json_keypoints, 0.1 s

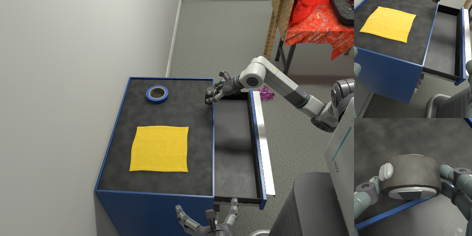R 452 -533 1048, 68 -26 -68, -35 -94 0, 64, tips 0 -44 145, 12 36 146, -12 38 146. L 468 95 1227, 17 -85 -50, -97 -23 6, 126, tips 0 75 145, 12 -74 147, -12 -74 147. Camera 480 412 1935, 10 -66 -74, -99 -9 -5
{"right": {"points": [369.7, -502.1, 1129.9, 466.5, -493.8, 1047.8, 437.0, -572.3, 1047.9], "thumb": [0.0, -43.7, 145.2], "index": [11.5, 36.3, 146.2], "middle": [-11.5, 38.3, 146.4]}, "left": {"points": [447.4, 197.1, 1287.0, 397.5, 78.1, 1231.6, 539.3, 112.2, 1223.0], "thumb": [0.0, 75.2, 145.4], "index": [11.5, -74.0, 146.6], "middle": [-11.5, -74.0, 146.6]}}

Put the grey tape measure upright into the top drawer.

{"right": {"points": [328.4, -527.0, 1131.9, 422.2, -533.2, 1049.8, 393.1, -595.6, 1050.1], "thumb": [0.0, -7.2, 135.4], "index": [11.5, 7.7, 139.2], "middle": [-11.5, 9.3, 139.2]}, "left": {"points": [446.5, 197.2, 1287.0, 396.7, 78.1, 1231.6, 538.4, 112.4, 1223.2]}}
